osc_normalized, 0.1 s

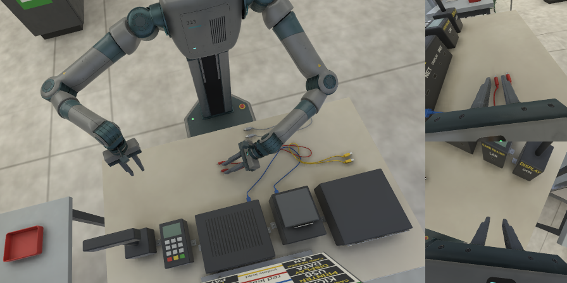R 536 -432 1012, 20 -1 -98, 24 -97 6, 36. L 582 -59 882, -1 -74 -67, -100 1 0, 30. Base. Camera 952 -88 2010, -42 0 -91, 22 97 -10

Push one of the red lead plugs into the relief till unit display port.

[0.001, -0.002, 0.000, 0.000, 0.000, 0.000, 0.44, 0.004, -0.004, -0.024, 0.000, 0.000, 0.000, 0.52, 0.000, 0.000, 0.000]
